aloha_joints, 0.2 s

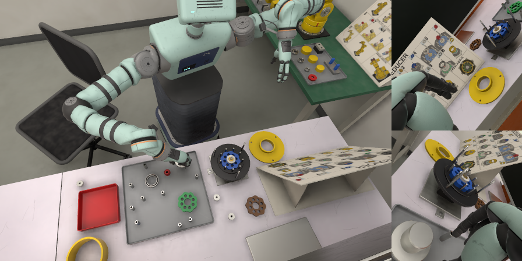R joints 64 89 -32 112 124 -71 3, 545 -262 94, 1 0 -100, 57 82 1, 25, tips 13 13 105, 12 65 105, 5 36 62. L joints 106 102 -39 139 133 -96 80, 419 209 241, 0 0 -100, -94 34 0, 81, tips 13 10 103, 18 -89 104, 3 -90 105. Torso joints 82. Base. Camera 827 -345 832, -45 23 -86, 45 90 1
[1.847, 1.782, -0.680, 2.421, 2.327, -1.673, 1.405, 1.00, 0.013, 0.010, 0.103, 0.018, -0.089, 0.104, 0.003, -0.090, 0.105, 1.120, 1.552, -0.555, 1.953, 2.165, -1.236, 0.050, 0.31, 0.013, 0.013, 0.105, 0.012, 0.065, 0.105, 0.005, 0.036, 0.062, 0.082, 0.000, 0.000, 0.000]

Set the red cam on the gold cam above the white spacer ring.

[1.848, 1.780, -0.680, 2.421, 2.327, -1.675, 1.406, 1.00, 0.013, 0.010, 0.103, 0.018, -0.089, 0.104, 0.003, -0.090, 0.105, 0.929, 1.659, -0.481, 1.928, 2.281, -1.156, -0.196, 0.31, 0.013, 0.013, 0.105, 0.012, 0.065, 0.105, 0.005, 0.036, 0.062, 0.082, 0.000, 0.000, 0.000]
